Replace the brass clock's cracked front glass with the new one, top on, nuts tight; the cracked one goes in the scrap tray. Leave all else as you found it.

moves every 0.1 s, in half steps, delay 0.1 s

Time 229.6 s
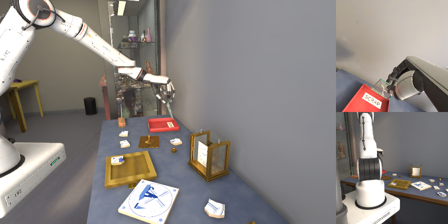C517 R499560499534594509592465516000t521555676i533575678m509575677r486560580l469560572e393464410

R497510499
R497502499
hold
hold
hold
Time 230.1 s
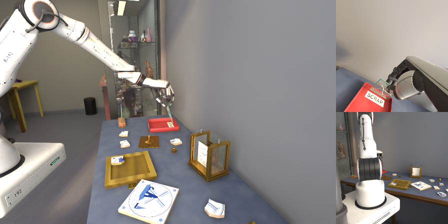C517 R499563500535593509592464516000t522555676i533575678m509575678r485561579l469560572e393465411

hold
hold
R499496496
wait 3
R502502499498502494500
R503508501497504491500
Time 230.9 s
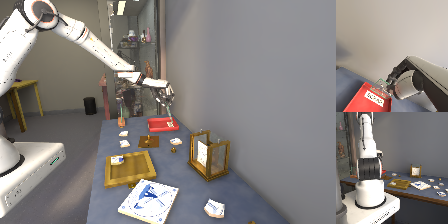C517 R499563500535593509592464515000t522555676i533575678m509575678r485561579l469560572e393465411

R501520504496506487500
R501526502497504486500
R498526501500502487500
R497520497502500489500
R495516497502500489500
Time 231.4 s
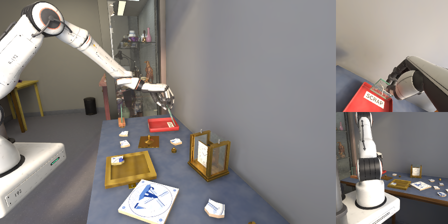C517 R501569500546589505588454513000t522555676i533575678m509575678r485561579l469560572e395469417

R493514498501500489500
R494510500502500493500
R496504499503500495500
hold
R499500496
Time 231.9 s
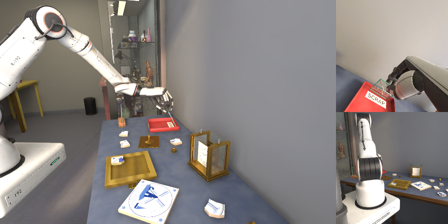C517 R500572500552585507584448512000t522555676i533575678m509575678r485561579l469560572e395470419

hold
hold
R497500499t501510497i499495498m499495497
R497502499t500503499i500498499m500498499
R496502499t500499500i500501500m500501500
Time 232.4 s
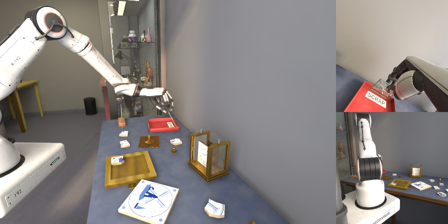C517 R500572500552585507584448512000t522555676i533575678m509575678r485561579l469560572e395471419

R495502497t500499500i500501500m500502500
R492506496t500499500i500502500m500502500
R492508496t500498500i500503500m500503500
R490510497499500504500t500494500i500507500m500507500r500499502l500499502
R490512497498500507500t500489500i500512500m500512500r501496504l500500504
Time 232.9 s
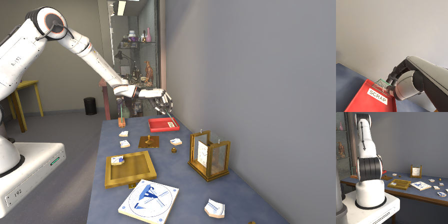C517 R499574500552585507584448512004t521553677i534577678m509578678r485561579l469560572e395471420

R493512498499498509500t500485500i500516500m500515500r500498509l500498505
R495514497499498511500t500484500i500517500m500516500r500499506l501497508
R494514496499500511500i500511500r500500504
R495514497499500509500r500500503l501499503
R495514497499500509500r500500503l501500502
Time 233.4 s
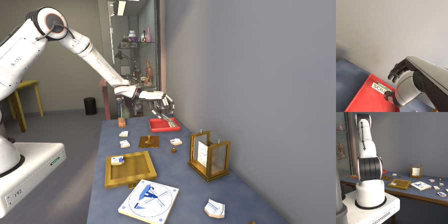C517 R497579500544590506589456514046t521532677i534599678m509599678r486558588l469556582e395471419

R497516497499498509500r500500503l501500502
R497518499499498509500r500500503
R497518499499500509500r500500503l500499502
R497520499499500509500
R497520497499498511500
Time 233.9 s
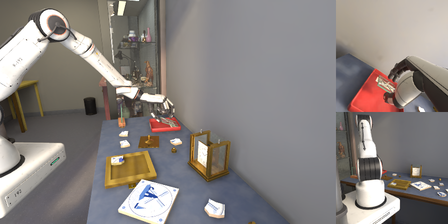C517 R496585500536593505592464515048t521531677i534599678m509600678r486557593l469555584e397473420

R496518495499498511500l501500500
R495512497499500509500t500501500
R490508497499500509500
R489502498499500509500
R488500496499500509500
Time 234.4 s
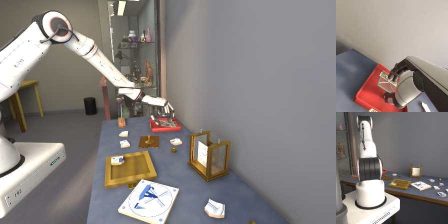C517 R494589499528596504595472516046t521532677i534599678m509600678r486557593l470555585e398473420

R488500496499498509500t500499500
R488500496499498509500
R488500496499500509500
R486500496500500506500
R486498496
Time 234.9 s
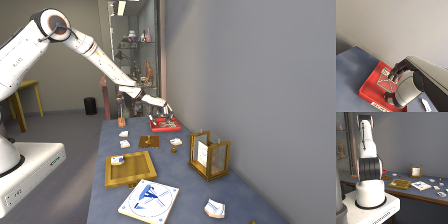C517 R491590499520598503597480517047t521532677i534599678m509600678r486557593l470555585e398472419

R489498498
R495498497
hold
hold
R499492498t500503500i500498500m500497500
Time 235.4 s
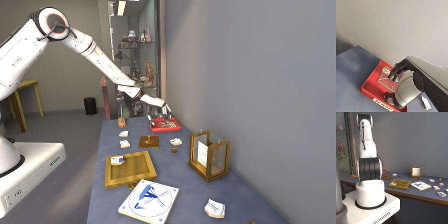C517 R489590498519598503597481517047t521532677i534599678m509600678r486557593l470555585e397472418

R499486498t500509500i500495500m500494500
R497474499t500510500
R497462499t500505500i500495500m500494500
R496446499t500504500i500495500m500495500
R494430500501498502500t500501500i500499500m500499500
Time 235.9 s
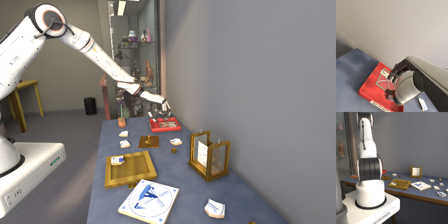C517 R489582498519598503597481517030t522541677i534593678m509592678r486557593l470555585e395468416

R490416501499496504500t500507498i500497499m500497498r500500498l500500498
R485410501t500501500i500499500m500499500r500499500l500501500
R470418506497496505500t500505499i500497500m500496499r500500499l500500499
R455432509498496507500t501508498i499495499m500495499r500500496l501501496
R435448514498496507500t500498500i500500501m500501500r500500501l500500501
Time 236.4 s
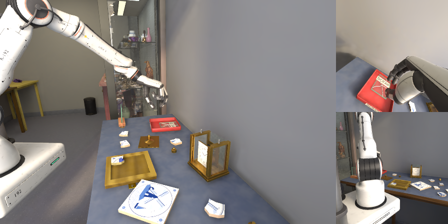C517 R482561500515599503597485520019t522548675i533589678m509587677r486557592l470556583e388461408

R418468515497496505500i500501500
R403486520497494505500t499493502r500500503l500500503
R398496522498494507500i500501500r500500501l500500501
R393498521498496507500
R393500521498496507500
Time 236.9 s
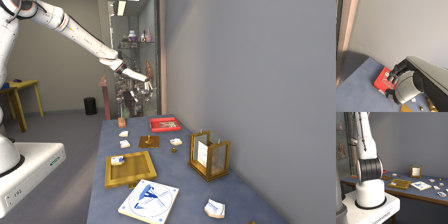C517 R457557506510599502596489525027t521543677i534590678m509590677r486557594l469556585e379456405

R393500521498496507500
R401500521498496507500
R413500519500496506500
R427502514500496506500
R450502508
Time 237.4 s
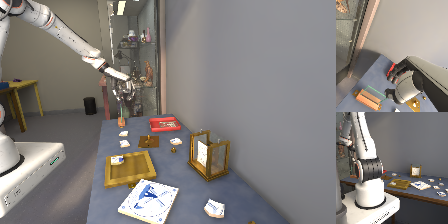C517 R431557511506600502596494528027t521542677i533590678m509590677r486557594l469556585e372455404

R468500506499498504500
hold
R497498499
hold
R499498498500500500500
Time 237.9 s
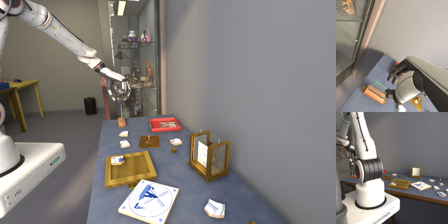C517 R427557512504600502596495529027t521542677i533590678m509590677r486557594l469556585e371455404

hold
R499500498
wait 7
R502506499
R505514503
R506522504
R506528504
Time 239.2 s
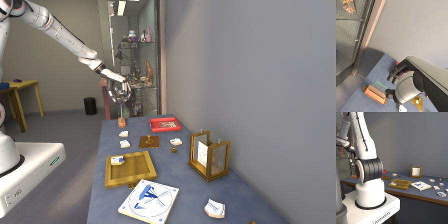C517 R428559513504600501596495529027t521542677i533590678m509590677r486557594l469556585e371455405

R505532503
R503532501
R501524497
R499518498
R499512498
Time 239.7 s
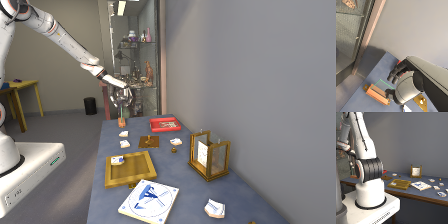C517 R429567514504600501596495529027t521543677i533590678m509590677r486557594l469556585e372457409

R499508498
hold
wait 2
Rt500506500i500495500m500496500
hold
Rt500506500i500494500m500496500
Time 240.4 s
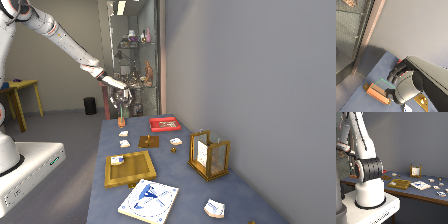C517 R429569514504600501596495529025t521544677i533589678m509590678r486557594l469556585e372458410

Rt500505500i500494500m500496500
Rt500505500i500495500m500496501
Rt500505500i500494500m500496500
Rt500505500i500494500m500495500
Rt500505500i500494500m500494500
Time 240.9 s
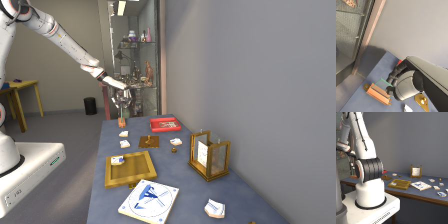C517 R429569514504600501596495529008t521553677i534580678m509583678r486557594l469556585e372458410

Rt500505500i500495500m500495500
Rt500500499i500499500m500495500
Rt500504498i499496498m500499499
Rt501510496i498494497m499497498r500501497l501500497
Rt501517495i498492497m499496497r500500496l501501496
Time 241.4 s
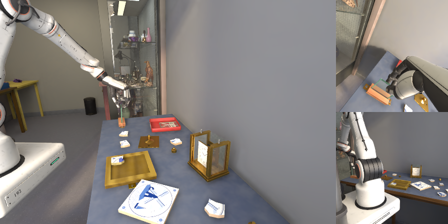C517 R429569514504600501596495529001t521554677i534576679m509576678r486557594l469556585e372458410

Rt502517494i498492497m499495497r500500496
Rt502516495r500500496l501501496
Ri498491497m500494497r500500496
Rr500500496l501501497
Rr500501496l500501497
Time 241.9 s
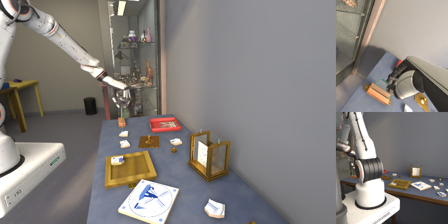C517 R429569514504600501596495529000t521557676i534576678m509576677r486557587l470557579e372458410

hold
Rt501515495r499501496l500501497
R501494497
R501486497r499501497l500501497
R499474498
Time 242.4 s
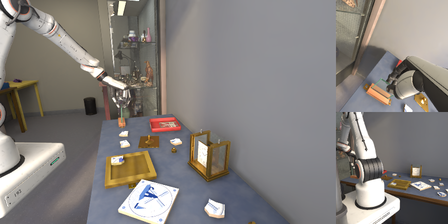C517 R429569514504600501596495529000t521557676i534576679m509576677r486558582l469559575e372458410

R499464498m499495498r500502498
R499456498
R499458498
R499470498m500494497r499502499l500500499
R499484498
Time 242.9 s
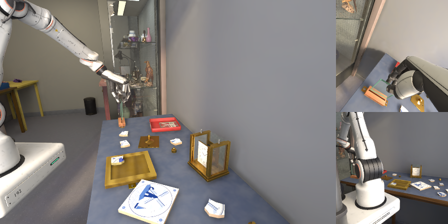C517 R429560514505600502596495529000t521557676i534575678m508577678r486560580l469559573e372456406

hold
hold
hold
R501490497
R501480497
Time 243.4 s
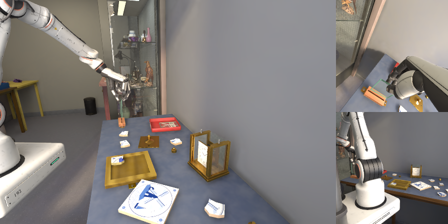C517 R429558514505600501596495529000t521557676i534575678m509577677r485561579l468559572e371456406

R503460495
R504442492
R508424487
R513412483499498498500
R522418471
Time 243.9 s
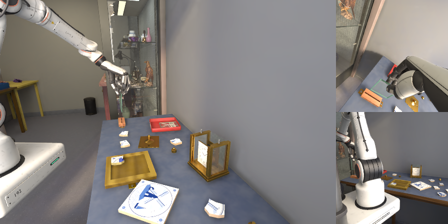C517 R430546513505600502596495529000t521557676i534575678m509577677r485561579l468559572e371453401

R530434458498498501500
R543456441498498501500
R556476428499498498500
R562490420499498498500
R564496415
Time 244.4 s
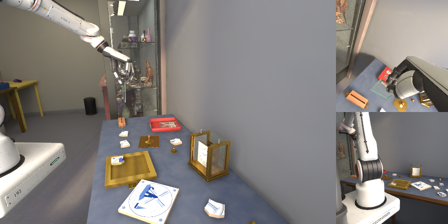C517 R440530500506600501595494531000t521557676i534575678m509577677r485561579l468559572e370449389

R565498412499498498500
R565498412
R567498412
R567498412499498498500
R567498410
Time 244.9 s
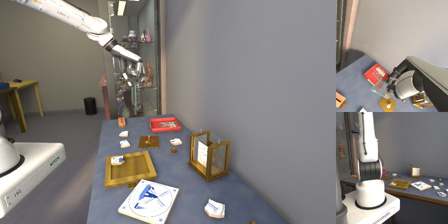C517 R458530476506600501594494533000t521557676i534575678m509577677r485561579l468559572e368447376

R563496413
R565498412499500496500
R565498412497498497500
R565498412
R565496412499498498500
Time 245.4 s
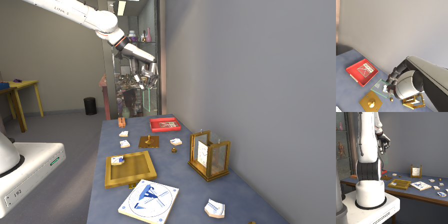C517 R478530450507600500593493535000t521557676i534575678m509577677r485561579l468559572e366447371

R567498410
R565498412
R565498412499498496500
R565498412
R567496410
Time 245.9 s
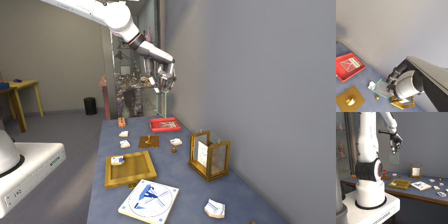C517 R495530429508600501593493537000t521557676i534575678m509577677r485561579l468559572e369447371

R565500410499498498500
R563498413499498496500
R563498413
R563500413499498496500
R561502418
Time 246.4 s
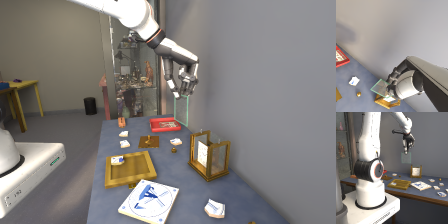C517 R513530405509600500592492538000t521557676i534575678m509577677r485561579l468559572e379448371

R553504427
R541510442
R526514459497500499500
R515514476
R505510490499500498500t503515495
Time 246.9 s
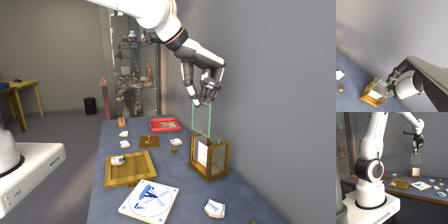C517 R527533387509600500591492540000t521557676i534575678m509577677r485561579l468559572e392452368

R499506498
R497502499499500498500
hold
hold
hold
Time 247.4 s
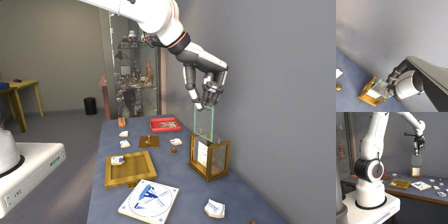C517 R528535386510599500591491540000t521557676i534575678m509577677r485561579l468559572e392452368

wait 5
R494496502
hold
hold
hold
R497502499
R496504499
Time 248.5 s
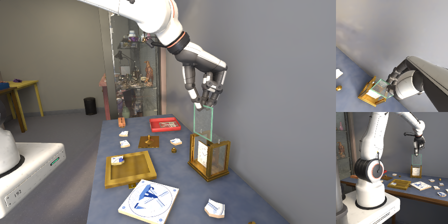C517 R528535386510599500591491540000t521557676i534575678m509577677r485561579l468559572e392452368

R494508500
R494508500502500499500
R496508499
R495506497
R496506499
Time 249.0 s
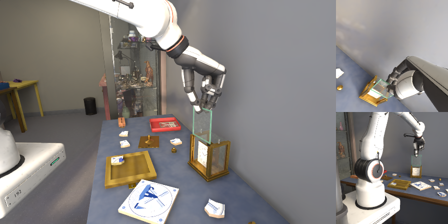C517 R527537387510599500591490540000t521557676i534575678m509577677r485561579l468559572e392452368

R496504501
hold
R496500501
R496500501
R497500499503500501500
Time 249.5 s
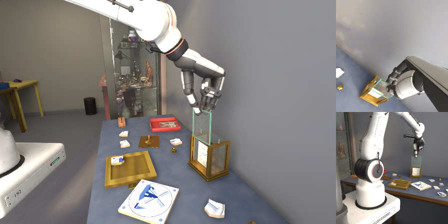C517 R527539387510599500591490540000t521556676i534575678m509577677r485561579l468559572e392452368

R499500496
R500502494505500503500
R501502496
R500504494504500501500
R498506494
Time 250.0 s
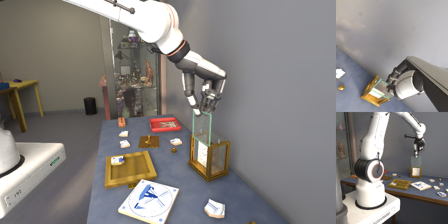C517 R527540386509600503591491539000t521556676i534575678m509577677r485561579l468559572e393452368

R498508494503500501500
R499508498
R499506498t502515495i498491496m500495498
hold
hold
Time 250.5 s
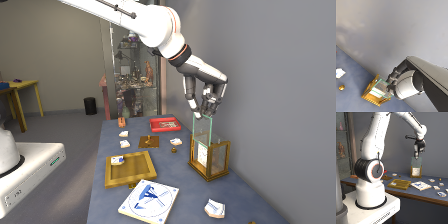C517 R527542386508600505592491539000t521556676i534575678m509577677r485561579l468559572e395453367

hold
R497504499
R497512499
R497522499
R498530501
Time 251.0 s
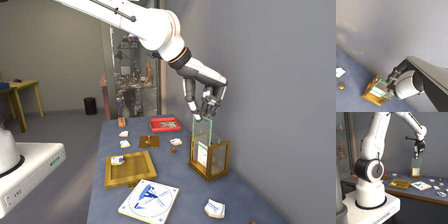C517 R527545386508600505592491539000t521557676i534575678m509577678r485561579l468559572e396453367

R498536501
R496540499
R496540499
R497540499
R497540499
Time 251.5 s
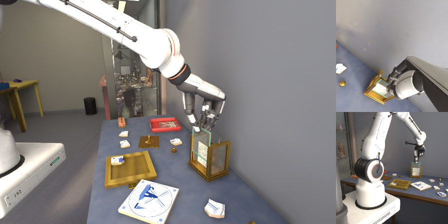C517 R527555386508600505592491539000t521557676i534575678m509577678r485561579l468559572e398454367

R498536501
R497532499
R497524499
R497514499
R498510501
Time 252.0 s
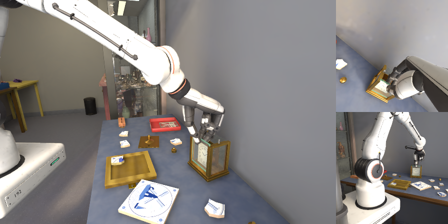C517 R527564385508600505592491539000t521557676i534575678m509577678r485561579l468559572e402456367

R498506501
R498504501
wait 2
Rt501508498i499496499m499497499
R497500499t500501500i500500501m500499500
Rt500499500i500501500m500501500
Rt500499500i500502500m500502500
Rt500498499i500503499m500503499
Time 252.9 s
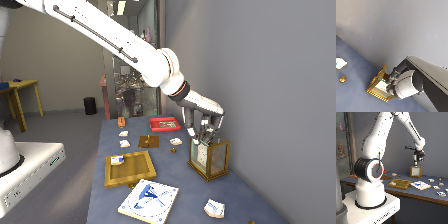C517 R527565386508600505592491539000t521555677i534576679m509577678r485561579l468559572e403457367

Rt500497500m500503500
Rt500491500i500509500m500508500r500498505l501498504
R497496499i500509500
Rr500497510l501497508
Rr500499506l500499505
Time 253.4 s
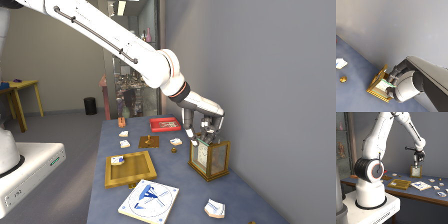C517 R527566386508600505592491539016t521547677i534584678m509585677r485559583l469558575e403457367

Rt500498500i500502500m500502500r500500505l501499503
R497492499t500497500i500503500m500503500r500500503l501500502
R498484501r500500503l501500502
R495472504500502500500r500500503l501500502
R490464508r500499502l501500503
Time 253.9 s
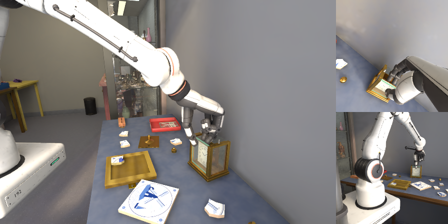C517 R527564386508600505592491539025t521543677i534589678m509589677r486558591l469556581e402456367

R481458519500504500500r500499502
R471458533499506503500
R457468548499508503500
R447478562499510503500
R440488571499510503500
